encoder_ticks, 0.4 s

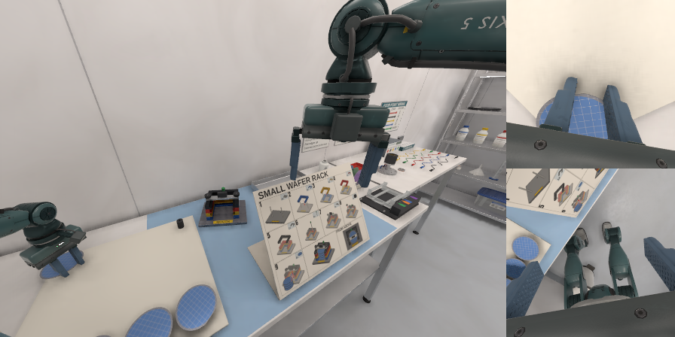R joints 133 20 -102 87 -50 96 -116, 413 -56 376, 0 0 -100, 0 -100 0, 110. L joints 69 90 -91 73 97 -69 -112, 331 643 18, 0 0 -100, -100 7 0, 30. Torso joints 413. Base. Camera 119 19 522, 88 19 -44, 21 -98 0
3564,2275,882,3032,1478,3144,731,110,2831,3069,1018,2879,3149,1259,775,30,413,0,0,2048

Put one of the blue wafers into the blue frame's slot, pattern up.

3564,2275,882,3032,1479,3144,731,110,2826,3061,1018,2844,3160,1260,714,30,413,0,0,2048
